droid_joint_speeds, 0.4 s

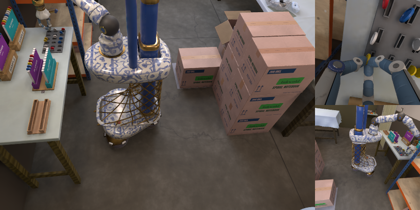R joints 41 61 3 65 -3 55 -113, 520 -380 800, 0 0 -100, 26 97 0, 0, tips 0 -9 146, 5 5 144, -5 5 145. Torso joints 513. Base. Camera -18 1177 1915, -12 -58 -80, -99 12 6

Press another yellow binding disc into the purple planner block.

[-0.17, -0.39, -0.07, 0.35, 0.06, 0.05, 0.06, 0.72, 0.000, -0.001, 0.002, 0.000, 0.000, 0.000, 0.000, 0.000, 0.000, -0.001, 0.000, 0.000, 0.000]
